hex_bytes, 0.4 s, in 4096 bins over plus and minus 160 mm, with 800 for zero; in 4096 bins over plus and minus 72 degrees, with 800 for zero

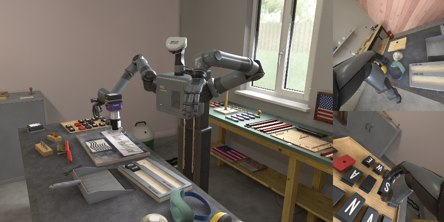R -525 616 2079, -2 100 2, -57 -3 82, 42, tips 17 17 123, 26 76 125, 6 76 125, -13 40 61. L 106 316 1173, 0 100 -1, 33 1 94, 96, tips 17 13 122, 29 -106 123, 6 -107 125, -18 -107 121. Base. Camera 674, 0 27 96, 100 -1 0

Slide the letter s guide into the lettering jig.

B1B80C4F9816806533B5B8008008008008008008008008007FF80D7E1800800800800800800000800800800800800800800800800800800800800800800
